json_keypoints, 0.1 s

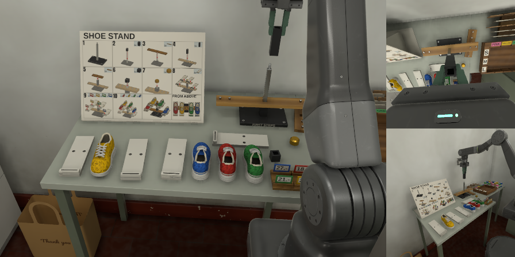R 684 34 312, 0 0 -100, -3 -100 0, 25. Base. Camera -324 223 687, 80 5 -60, 6 -100 0
{"arm": {"points": [683.8, 34.0, 432.5, 684.1, 56.5, 312.5, 683.0, 11.7, 312.4]}, "base": [0.0, 0.0, 0.000]}

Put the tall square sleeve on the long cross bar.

{"arm": {"points": [716.5, 38.2, 431.4, 717.0, 55.9, 311.5, 716.3, 21.4, 311.4]}, "base": [-0.1, 0.0, 0.000]}
